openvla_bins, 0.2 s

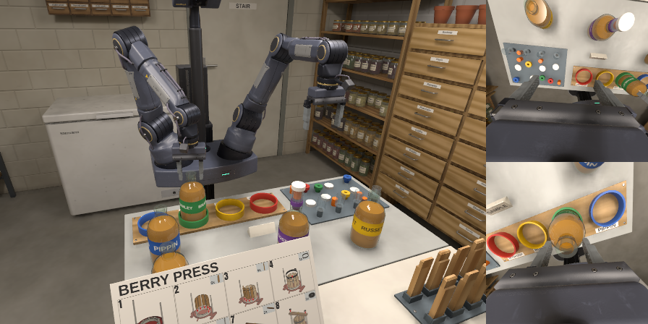R -185 50 1056, -1 90 43, -100 3 -9, 60. L 261 -125 977, -2 90 44, -94 14 -32, 110. Base. Camera 1447, 2 -90 -43

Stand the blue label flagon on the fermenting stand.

128 115 120 128 127 128 140 128 128 128 128 128 128 255 128 128 128
